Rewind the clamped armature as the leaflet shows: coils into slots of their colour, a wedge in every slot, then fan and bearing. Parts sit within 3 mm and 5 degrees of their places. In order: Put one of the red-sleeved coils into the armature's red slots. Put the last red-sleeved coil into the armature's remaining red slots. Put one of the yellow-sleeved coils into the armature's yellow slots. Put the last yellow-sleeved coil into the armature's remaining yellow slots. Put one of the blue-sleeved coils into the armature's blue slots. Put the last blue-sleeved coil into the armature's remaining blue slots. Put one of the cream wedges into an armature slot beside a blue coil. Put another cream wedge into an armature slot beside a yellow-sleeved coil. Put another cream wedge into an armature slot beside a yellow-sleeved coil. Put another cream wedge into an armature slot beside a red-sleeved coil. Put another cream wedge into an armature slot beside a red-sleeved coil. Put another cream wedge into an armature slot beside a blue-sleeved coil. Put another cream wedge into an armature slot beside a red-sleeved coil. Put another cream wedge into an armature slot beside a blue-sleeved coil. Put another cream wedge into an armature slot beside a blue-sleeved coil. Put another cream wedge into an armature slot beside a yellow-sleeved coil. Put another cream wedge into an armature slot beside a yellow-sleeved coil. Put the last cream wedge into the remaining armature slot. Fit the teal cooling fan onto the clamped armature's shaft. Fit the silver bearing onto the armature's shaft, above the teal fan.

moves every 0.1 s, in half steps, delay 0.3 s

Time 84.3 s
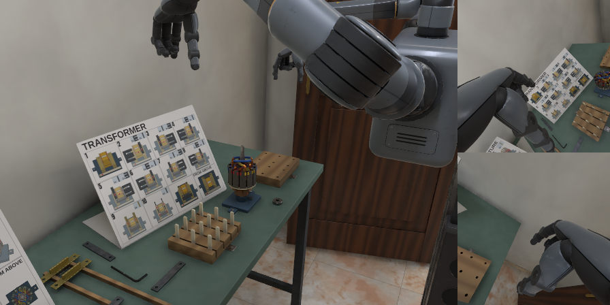C526 R550601614500600500418500557050t516501624i528591626m506544575r487540566e659540592 L476552462500600500556500417072t517513622i529395624m506453591r487455594e540534375

Lr500499496
L499500503503500501500
L493502511505498503500
L484504524508494504500
L478506538512492505500
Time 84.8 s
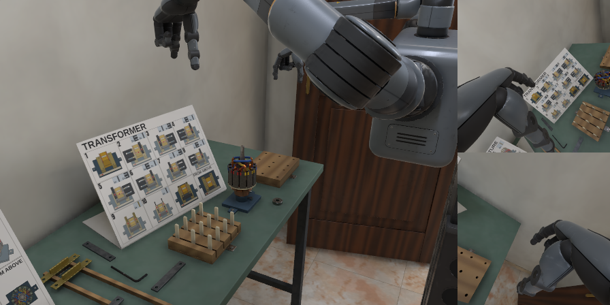C526 R550601614500600500418500557050t516501624i528591626m506544575r487540566e659540592 L476552462500600500556500417071t517513622i529395624m506456576r487460568e540534375

L472508551518492505500
L470508564523492507500e479504513
L472508578526492509500e474502518
L478504593530494509500e467506523
L486504605536500508500e466506525
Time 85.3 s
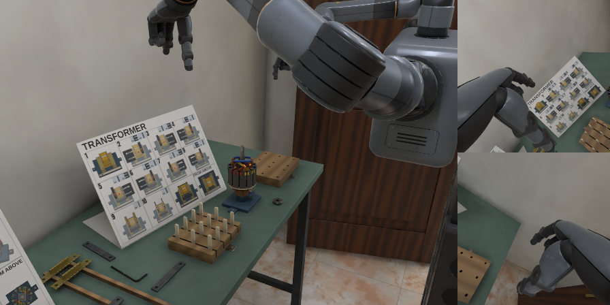C526 R550601614500600500418500557050t516501624i528591626m506544575r487540566e659540592 L470554472496599512561512421071t517513622i529395624m506456575r487459567e536536377

L496502614540504507500e465502530
L506502613540510507500e466504532
L516504606540516508500e469506528
Re501506502 L522506592538520509500e475504527
L527510573536526508500e480502523
